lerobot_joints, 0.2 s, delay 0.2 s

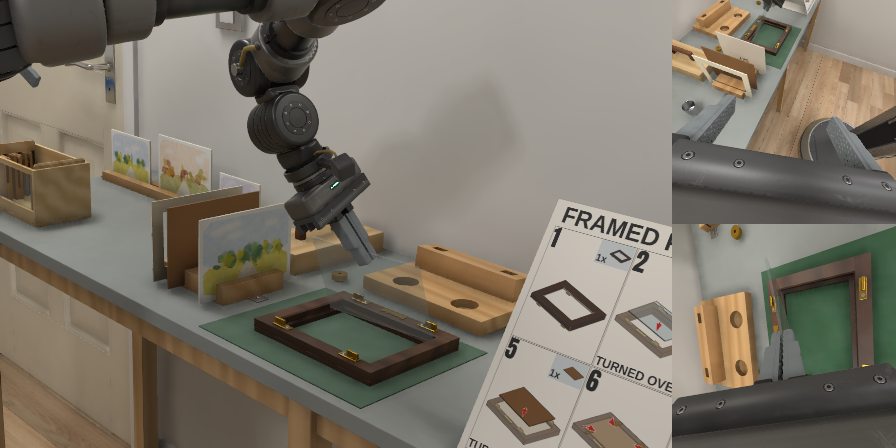R joints 103 37 -131 100 -77 -22 84, 548 -456 126, 22 -50 -83, -90 23 -38, 2. L joints 79 46 -66 106 -60 27 -122, 506 124 303, -7 -81 -58, -98 15 -9, 110. Torso joints 769. Camera -574 -896 525, 88 38 -29, 41 -91 4
{"right_j1.pos": 102.7, "right_j2.pos": 37.3, "right_j3.pos": -131.2, "right_j4.pos": 100.4, "right_j5.pos": -76.5, "right_j6.pos": -22.1, "right_j7.pos": 83.9, "right_grip.pos": 2, "left_j1.pos": 79.1, "left_j2.pos": 46.3, "left_j3.pos": -66.3, "left_j4.pos": 106.1, "left_j5.pos": -60.1, "left_j6.pos": 26.9, "left_j7.pos": -122.2, "left_grip.pos": 100, "t1.pos": 768.5}

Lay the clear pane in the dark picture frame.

{"right_j1.pos": 101.3, "right_j2.pos": 34.3, "right_j3.pos": -129.9, "right_j4.pos": 93.2, "right_j5.pos": -78.2, "right_j6.pos": -17.4, "right_j7.pos": 86.8, "right_grip.pos": 0, "left_j1.pos": 79.1, "left_j2.pos": 46.4, "left_j3.pos": -66.3, "left_j4.pos": 106.2, "left_j5.pos": -60.1, "left_j6.pos": 26.9, "left_j7.pos": -122.1, "left_grip.pos": 100, "t1.pos": 768.5}
